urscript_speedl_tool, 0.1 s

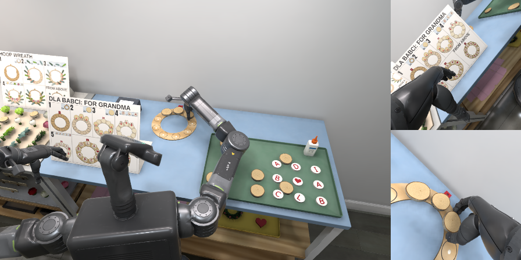R -42 860 979, 0 100 0, 2 0 100, 58, tips 15 10 124, 24 83 125, 7 83 126, -10 41 61, -22 39 56. L -538 735 531, 3 100 3, -52 4 -86, 96, tips 15 12 123, 21 -106 124, 4 -106 125, -13 -107 122, -28 -104 102. Base. Camera 880, -1 71 70, 100 1 0

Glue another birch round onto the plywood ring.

speedl(in_tool([0.000, 0.000, 0.000, 0.00, 0.00, 0.00]), a=5) # right
rq_move(101) # right
set_thumb([0.000, 0.000, 0.000]) # right
set_index([0.000, 0.000, 0.000]) # right
set_middle([0.000, 0.000, 0.000]) # right
set_ring([0.000, -0.005, 0.009]) # right
set_little([0.004, -0.002, 0.016]) # right
speedl(in_tool([0.000, 0.000, 0.000, 0.00, 0.00, 0.00]), a=5) # left
rq_move(0) # left
set_thumb([0.000, 0.000, 0.000]) # left
set_index([0.000, 0.000, 0.000]) # left
set_middle([0.000, 0.000, 0.000]) # left
set_ring([0.000, 0.000, 0.000]) # left
set_little([0.000, 0.000, 0.000]) # left
set_base([0.000, 0.000, 0.00])
